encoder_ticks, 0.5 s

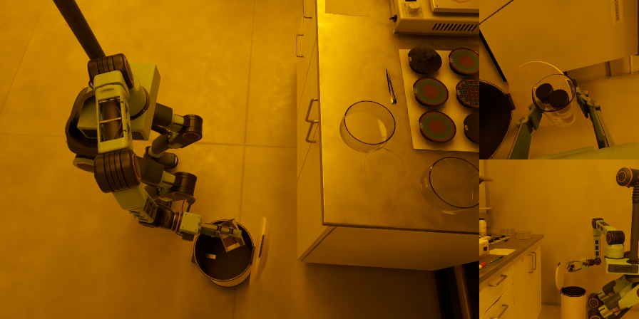R joints 70 72 -3 111 116 77 -92, 403 -381 589, 95 -11 -29, 29 -3 96, 68. Torso joints 170. Camera 473 -618 1772, -5 40 -91, 100 7 -3
2848,2871,2016,3311,3364,2924,1002,68,170

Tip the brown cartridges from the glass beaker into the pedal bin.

2862,3042,1996,3121,3354,3002,803,49,171
